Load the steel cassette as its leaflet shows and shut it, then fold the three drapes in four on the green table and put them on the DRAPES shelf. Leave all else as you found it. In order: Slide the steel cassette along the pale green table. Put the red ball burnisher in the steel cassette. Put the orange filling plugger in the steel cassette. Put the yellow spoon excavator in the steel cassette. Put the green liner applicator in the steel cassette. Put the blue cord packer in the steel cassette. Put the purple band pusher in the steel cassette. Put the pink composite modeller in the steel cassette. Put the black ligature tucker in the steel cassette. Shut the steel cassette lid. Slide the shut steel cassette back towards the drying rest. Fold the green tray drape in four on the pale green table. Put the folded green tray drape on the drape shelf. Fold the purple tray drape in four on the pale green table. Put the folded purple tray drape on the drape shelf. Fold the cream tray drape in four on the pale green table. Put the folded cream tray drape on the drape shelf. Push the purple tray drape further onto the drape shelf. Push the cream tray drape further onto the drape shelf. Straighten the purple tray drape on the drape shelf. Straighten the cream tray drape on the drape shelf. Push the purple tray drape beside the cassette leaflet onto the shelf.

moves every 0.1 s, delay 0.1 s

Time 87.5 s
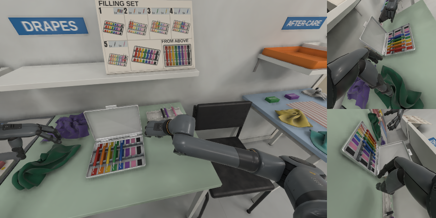C538 R488615350490586549402482511005t516531623i525562625m506544575r487540567e596591289 L377601320500600500427500432094t517509623i529398625m506398625r482398621e372573221 E492538

R530500537
R529501537
R525501540
R517503543
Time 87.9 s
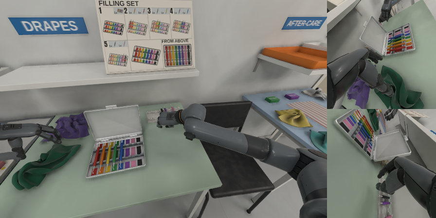C538 R501615366490587549402482511005t516531623i525562625m506544575r487540567e602582289 L377601320500600500427500432094t517509623i529398625m506398625r482398621e372573221 E492538

R509504546
R504504547
R503504547
R502505546
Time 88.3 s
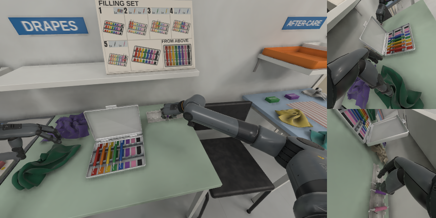C538 R505617386489587549402482511005t516531623i525562625m506544575r487540567e597578296 L377601320500600500427500432094t517509623i529398625m506398625r482398621e372573221 E492538

R500507541501500500500
R497509534
R497509526
R498507519
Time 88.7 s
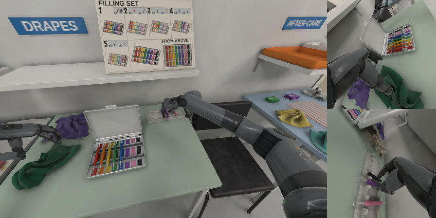C538 R504620403489587549402482510005t516531623i525562625m506544575r487540567e585578305 L377601320500600500427500432094t517509623i529398625m506398625r482398621e372573221 E492538

R499504512
R499502504
hold
hold
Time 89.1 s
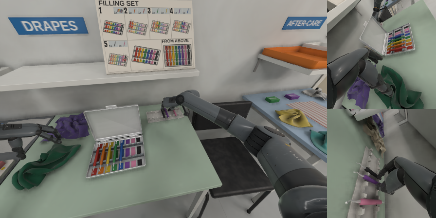C538 R504621407489586549402482510005t516531623i525562625m506544575r487540567e579578307 L377601320500600500427500432094t517509623i529398625m506398625r482398621e372573221 E492538

Ri500499500
R500502500t501502500i500496499
R501504499t501506499i499493498m500500498r500500498
R501505499t501502499i500498499m500499500r500500499
